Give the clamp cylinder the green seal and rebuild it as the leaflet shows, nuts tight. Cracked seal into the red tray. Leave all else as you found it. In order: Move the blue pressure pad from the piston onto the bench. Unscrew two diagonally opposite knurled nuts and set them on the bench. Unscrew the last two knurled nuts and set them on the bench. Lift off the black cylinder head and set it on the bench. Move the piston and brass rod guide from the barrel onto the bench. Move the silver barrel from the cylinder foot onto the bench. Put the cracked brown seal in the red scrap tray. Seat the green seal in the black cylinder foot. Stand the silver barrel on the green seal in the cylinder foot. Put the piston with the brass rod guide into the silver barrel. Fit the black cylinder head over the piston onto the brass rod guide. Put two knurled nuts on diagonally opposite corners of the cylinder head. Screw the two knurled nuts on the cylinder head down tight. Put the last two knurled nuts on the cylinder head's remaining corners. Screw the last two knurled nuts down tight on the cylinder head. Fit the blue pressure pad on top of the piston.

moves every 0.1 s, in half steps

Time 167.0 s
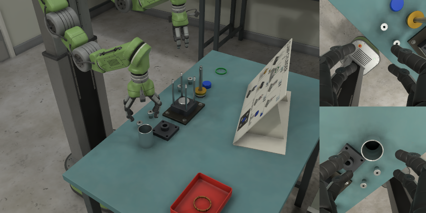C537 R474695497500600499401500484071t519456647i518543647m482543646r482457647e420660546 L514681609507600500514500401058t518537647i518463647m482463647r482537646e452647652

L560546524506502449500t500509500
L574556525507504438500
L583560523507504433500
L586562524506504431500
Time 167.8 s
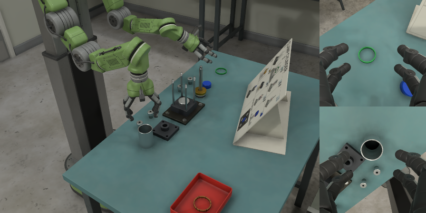C537 R473694497500600499401500484071t519456647i518543647m482543646r482457647e420660546 L551705619583556508509499400077t518546647i518454647m482454646r482546646e438672662

L572564522506506437500
L550562511503506456500
L527560504501506476500
L510550502501502489500
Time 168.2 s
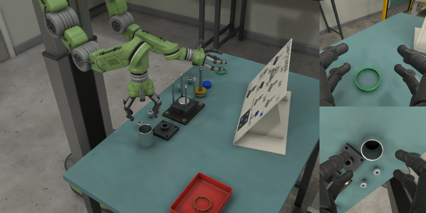C537 R474694497500600499401500484071t519456647i518543647m482543646r482457647e420660546 L563717622596526506506500400077t518546647i518454647m482454646r482546646e441677659

L500538503
L497520503
hold
hold
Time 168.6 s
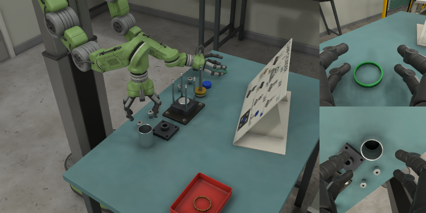C537 R473694497500600499401500484071t519456647i518543647m482543646r482457647e420660546 L563722622597524506506500400077t518546647i518454647m482454646r482546646e443677658

hold
L502510509t500497500i500502500m500503500r500497500
L504520515t500495500i500505500m500505500r500495500
L503522513
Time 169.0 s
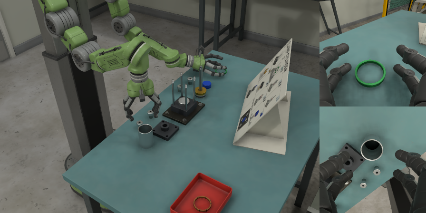C537 R474694497500600499401500484071t519456647i518543647m482543646r482457647e420660546 L564725623597524506506500400072t518544647i518455647m482456646r482544646e443678658

L499520506t500495500i500506500m500506500r500494500
L498512501t500491500i500510500m500510500r500490500
L498506501t500498500i500504500m500504500r500496500
Lt500496499i500507499m500509499r500492499
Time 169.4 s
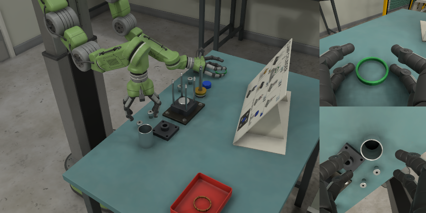C537 R473694497500600499401500484071t519456647i518543647m482543646r482457647e420660546 L564727624597524506506500400056t518536647i518464647m482461647r482538646e445678657

Lt500495499i500507499m500510499r500491499
Li500506499
Lt500496500i500505499m500509499r500492499
Lt500497500m500509499r500492499
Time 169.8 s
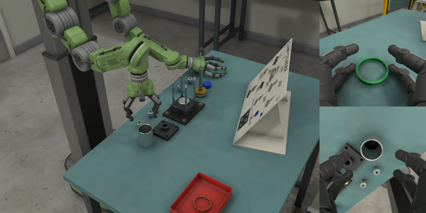C537 R473694497500600499401500484071t519456647i518543647m482543646r482457647e420660546 L564727624597524506506500400043t518530646i518471645m482465646r482535646e445678657

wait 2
Lt500502501i500497502m500504501r500497501
Li500496501r500496501
L497502503i500497501m500505500
L498496504m500506500r500495500
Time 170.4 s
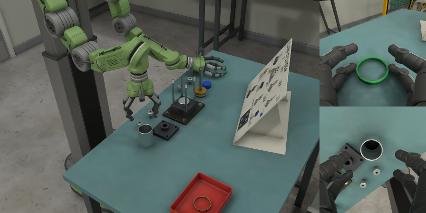C537 R473694497500600499401500484071t519456647i518543647m482543646r482457647e420660546 L564727624597524506506500400047t518531647i518468647m482465647r482535647e444678657

L500490503r500494500
L498482501m500507499
L498478501r500493499
L498476501m500508499r500492499
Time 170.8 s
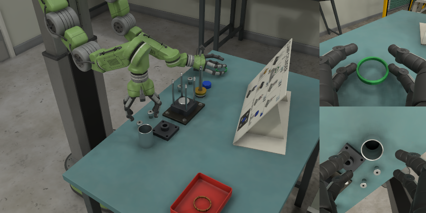C537 R474694497500600499401500484071t519456647i518543647m482543646r482457647e420660546 L564723624597525506506500400047t518531647i518468647m482465647r482535648e443678658

L497478503m500508498r500492498
L498480501m500509498r500491498
L500488500
Lm500510498r500490498
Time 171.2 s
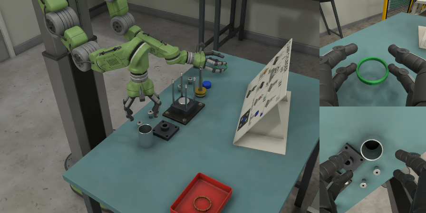C537 R474694497500600499401500484071t519456647i518543647m482543646r482457647e420660546 L564720624597525506506500400047t518531647i518468647m482466647r482534647e442677659

hold
hold
L491486492500504500500m500511498r500489498
L483472483500508500500
L475454469499510498500m500512498r500488498
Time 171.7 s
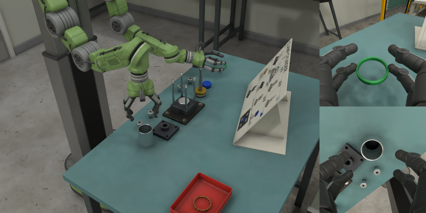C537 R474694497500600499401500484071t519456647i518543647m482543646r482457647e420660546 L563719623597525504504500400047t518531647i518468647m482466647r482534647e440677660

L469440458499514498500
L466432451500516500500m500513498r500487498
L463430448500518500500m500513497r500487497
L463428448500518500500m500514497
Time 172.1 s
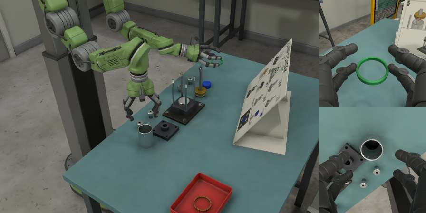C537 R473694497500600499401500484071t519456647i518543647m482543646r482457647e420660546 L555704612597525492492500400047t518531647i518468647m482466647r482534647e436675664

L464428449499518498500r500486497
L465428446499518498500m500515497
L465430446502518499500r500485497
L461434444500518500500
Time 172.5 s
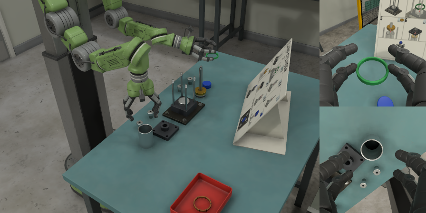C537 R474694497500600499401500484071t519456647i518543647m482543646r482457647e420660546 L548689600595525480479500402047t518531647i518468647m482466647r482534647e434672667

L458438441499518498500m500516497
L456448435499518498500r500484497
L454458429500518500500m500517496
L450472428500520500500r500483497e515504493
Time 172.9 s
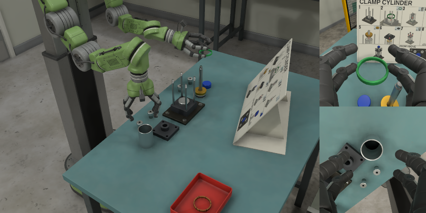C537 R473694497500600499401500484071t519456647i518543647m482543646r482457647e420660546 L538678585592524468467500406047t518531647i518468647m482466647r482534647e436670668

L448484426500520500500
L449492423500518500500m500518496
L447496422500518500500r500482496
L446500423500518500500
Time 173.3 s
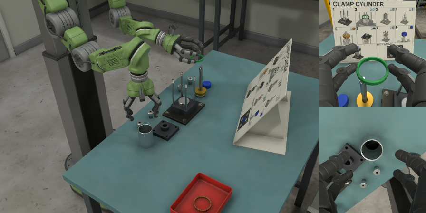C537 R474694497500600499401500484071t519456647i518543647m482543646r482457647e420660546 L527676568587524456455500411047t518531647i518468647m482466647r482534647e439671665

L446498423498518501500m500519496r500481496
L447500422498520501500
L450506425500518500500r500480496
L463532448500514500500m500520496
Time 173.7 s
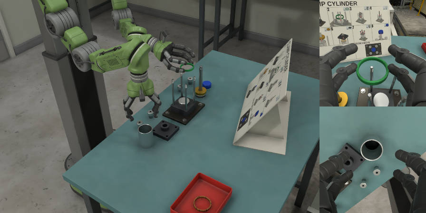C537 R473694497500600499401500484071t519456647i518543647m482543646r482457647e420660546 L516677551581524446444500417047t518531647i518468647m482466647r482534647e442672658

L479562471
L491580489500504500500r500479496
L496584498m500521495
L500580503r500479495
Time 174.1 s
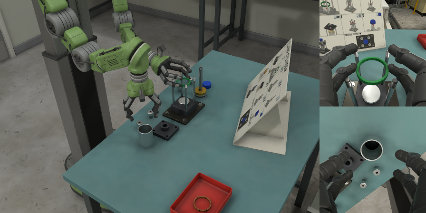C537 R473694497500600499401500484071t519456647i518543647m482543646r482457647e420660546 L513692547579524443441500419047t518531647i518468647m482466647r482534647e443674657

L500576503m500522495
L500564503r500478495
L500550503
L501538502m500523495
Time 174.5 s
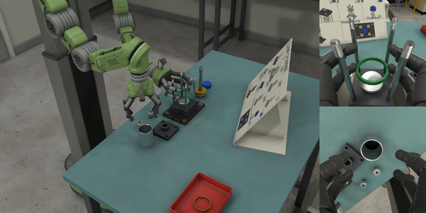C537 R473694497500600499401500484071t519456647i518543647m482543646r482457647e420660546 L513706547579524443441500419047t518531647i518468647m482466647r482534647e443676656

L500534503m500523494r500477494
L498520501
Lm500524494
Lr500476494
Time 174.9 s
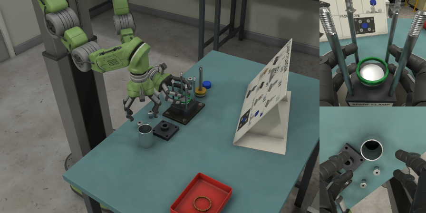C537 R473694497500600499401500484071t519456647i518543647m482543646r482457647e420660546 L513711547579524443441500419047t518531647i518468647m482466647r482534647e444676655

hold
Lm500525494
L501504502m500525493r500476493
L503510503498500501500r500475493
L503512503m500526493
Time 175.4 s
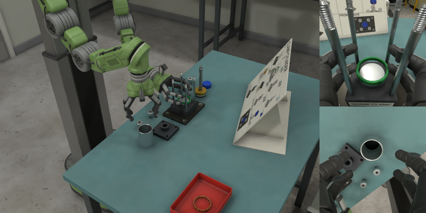C537 R473694497500600499401500484071t519456647i518543647m482543646r482457647e420660546 L514712547578524443441500419047t518531647i518468647m482466647r482533647e444676654

L500510503r500475493
L497504503
L494502505m500527493r500474493
L495502507
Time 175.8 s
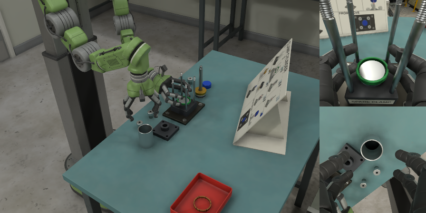C537 R473694497500600499401500484071t519456647i518543647m482543646r482457647e420660546 L513714547578524443441499419047t518531647i518468647m482466647r482533647e444677654

L497502505m500527492r500474492
L497504503m500528492
L498506501r500473492
L501506502
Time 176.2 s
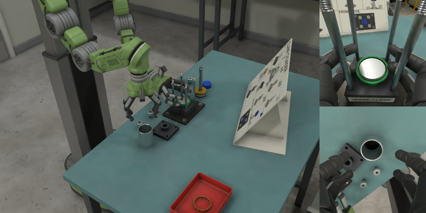C537 R473694497500600499401500484071t519456647i518543647m482543646r482457647e420660546 L513715547578524443441499419047t518531647i518468647m482466647r482533647e444677654

L500504503m500529492
L498504501r500473492
L498506501m500529491
Lr500472492
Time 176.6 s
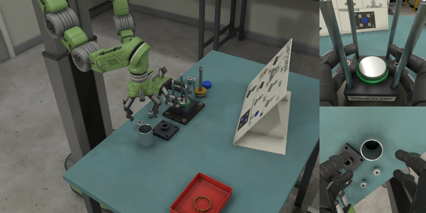C537 R473694497500600499401500484071t519456647i518543647m482543646r482457647e420660546 L513716547578524443441499419047t518531647i518468647m482466647r482533647e444677654

Lm500530491
Lr500472491
hold
Lt500503500i500497500m500528491r500474492
Lt500509500i500491500m500522493r500480494
Lt500514500i500486500m500515496r500487496
L498496501t500516500i500483500m500507498r500495498
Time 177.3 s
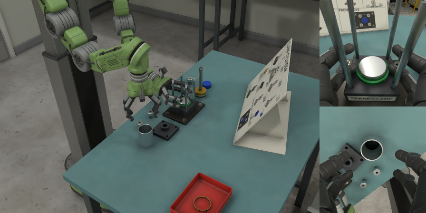C537 R473694497500600499401500484071t519456647i518543647m482543646r482457647e420660546 L513716547578524443441500419059t518538647i518463647m482466646r482534646e444677654

Lt500516500i500483500m500499501r500503501
Lm500495501r500507501
Lm500491501r500510501
Lm500486501r500514501
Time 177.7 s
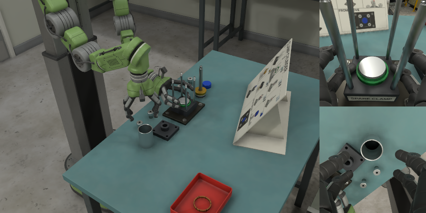C537 R473694497500600499401500484071t519456647i518543647m482543646r482457647e420660546 L513716547578524443441500419095t518556647i518444647m482461647r482541647e444677654

L500500503m500484500r500514500
Lm500488499r500511499
Lm500493499
Lm500496499
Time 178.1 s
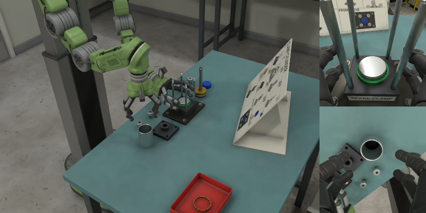C537 R473694497500600499401500484071t519456647i518543647m482543646r482457647e420660546 L513716547578524443441499419096t518556647i518444647m482447647r482554647e444677654

hold
R497500503 L498496501t500494500i500502500m500502500r500497500
R498510501 L495484504i500504500m500505500r500495500
R501524502 L488472510r500495500
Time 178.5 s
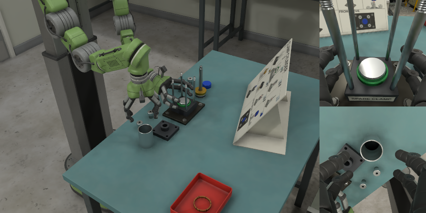C537 R473696497500600499401500484071t519456647i518543647m482543646r482457647e420661546 L513714548578524443441499419089t518551647i518446647m482447647r482552646e444677654

R501538502e495510504 L466462525i500504500m500503500
R501548502 L447458540i500504500m500504500r500495500
R501544502 L438452550t500502500i500501500m500501500r500499500
R500532503 L443446553501500502500t500501500i500502500m500503500r500497500
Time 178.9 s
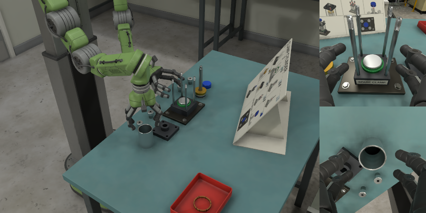C537 R474706497499600500401499484071t519456647i518543647m482543646r482457647e419663547 L502705556578525443441499419086t518551647i518449647m482450647r482549646e441675665

R500516503 L478432546513498520500t500496500i500508500m500508500r500492500e493486542
L518420535530496540500i500504500m500505500r500495500
L545414521537498552500t500491500i500508500m500508500r500491500
R500498500502500499500 L552416514539500556500t500490500i500511500m500511500r500489500
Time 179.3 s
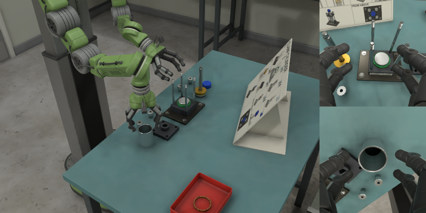C537 R474707497500600499401500484071t519456647i518543647m482543646r482457647e419664547 L506690563567557453443499418071t518544647i518457647m482458647r482541646e440670667

L552422510539500556500t500492500i500512500m500512500r500488500
L549434510537500552500t500492500i500512500m500512500r500488500
L554452516528500541500t500489500i500512500m500510500r500495500
L563472521519498531500t500488500i500505500m500505500r500495500
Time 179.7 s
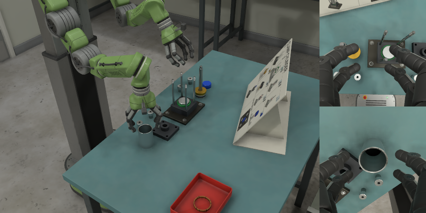C537 R474707496500600500401500484071t519456647i518543647m482543646r482457647e419664547 L517679566542585469442499419043t518531647i518472647m482472647r482529647e451661645

R498498504 L566500521522498531500t500494500i500505500m500504500r500496500
L566520521528498539500t500498499i500504499m500503499r500497499
L567530520532498546500t500495498i500510498m500509498r500492498
L569532519532498546500t500497500i500503500m500502500r500498500
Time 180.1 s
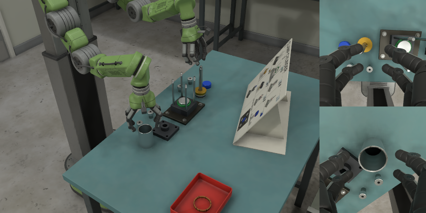C537 R474707497500600500401500484071t519456647i518543647m482543646r482457647e419664547 L530684570515598488443499418030t518524646i518478646m482478646r482523645e467650632

L555528515526498536500t500495499i500505499m500505499r500495499
L536520512519498523500t500502501i500496501m500496501r500503501
L515508509509500511500
Lm500496501
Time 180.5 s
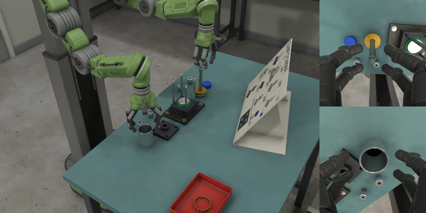C537 R475707497500600500401500484071t519456647i518543647m482543646r482457647e419664547 L537688572499600500443500417033t518525647i518476647m482476646r482524646e481640623

hold
hold
R497508503
R497516503
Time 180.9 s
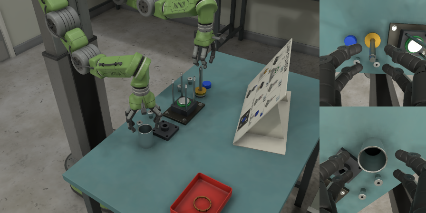C537 R474708497500600500401500484071t519456647i518543647m482543646r482457647e418664548 L537687572500600500444500417034t518525647i518475647m482475647r482525646e481640624

R497524503
R497528503t500503500i500497500m500497500r500503500
R495526504t500508500i500492500m500491500r500508500 L498498504
R497518503t500512500i500488500m500488500r500512500
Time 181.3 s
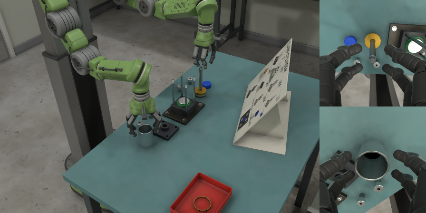C537 R474714497500600500401500484060t519462647i518539647m482538647r482462647e417665548 L537687572500600500444500417034t518525647i518475647m482475647r482525646e480640624

R497510503t500512500i500488500m500488500r500512500
Rt500512500i500488500m500488500r500512500
Rt500503499i500496499m500496499r500504499
Rt500511497i500483495m500484496r500517495
Rt500520493i500471489m500472490r500527490
